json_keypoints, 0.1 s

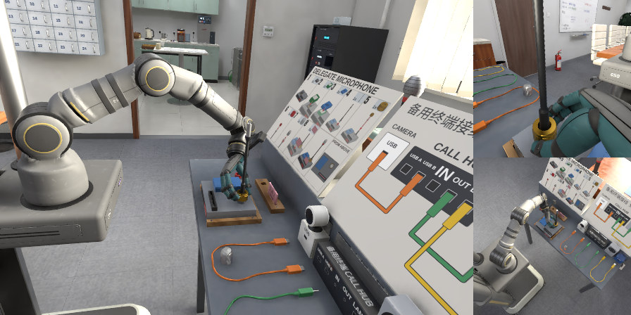R 507 -23 861, 31 -63 -71, -89 -45 0, 31, tips 14 17 105, 21 60 106, 5 60 106. Base. Camera 331 -649 1266, 22 88 -42, 98 -20 8
{"arm": {"points": [469.4, 52.7, 945.6, 529.9, -11.7, 860.5, 484.6, -34.4, 860.6], "thumb": [13.7, 16.7, 104.8], "index": [20.7, 59.8, 106.1], "middle": [5.3, 60.2, 105.8]}, "base": [0.0, 0.0, 0.000]}

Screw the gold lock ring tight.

{"arm": {"points": [440.6, 30.7, 945.8, 525.2, 1.0, 860.2, 484.9, -47.1, 860.0], "thumb": [13.2, 11.7, 104.3], "index": [19.7, 68.3, 105.1], "middle": [5.3, 66.8, 104.7]}}
